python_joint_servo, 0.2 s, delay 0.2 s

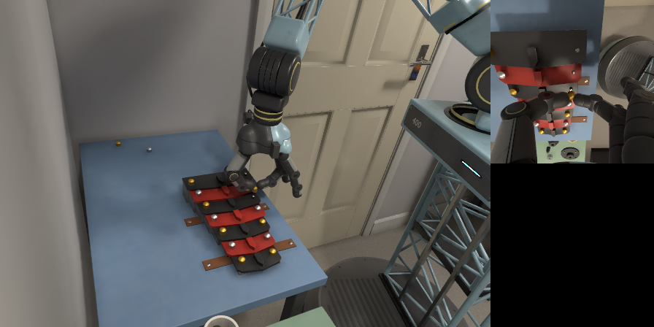R joints 42 49 55 125 -65 43 -133, 578 24 71, 0 0 -100, -98 -22 0, 5, tips 0 -17 158, 30 95 176, 0 12 160, -30 95 176. Torso joints 524. Camera 743 665 555, -17 -83 -54, -99 13 11
arm.servo_j([0.736, 0.860, 0.964, 2.186, -1.140, 0.754, -2.330])
arm.gripper.move(0.005)
arm.move_thumb(0.000, -0.017, 0.158)
arm.move_index(0.030, 0.095, 0.176)
arm.move_middle(0.000, 0.012, 0.160)
arm.move_ring(-0.030, 0.095, 0.176)
torso.move(0.524)

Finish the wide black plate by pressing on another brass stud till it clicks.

arm.servo_j([0.719, 0.882, 0.941, 2.183, -1.174, 0.741, -2.305])
arm.gripper.move(0.000)
arm.move_thumb(0.000, -0.010, 0.154)
arm.move_middle(0.000, 0.000, 0.154)
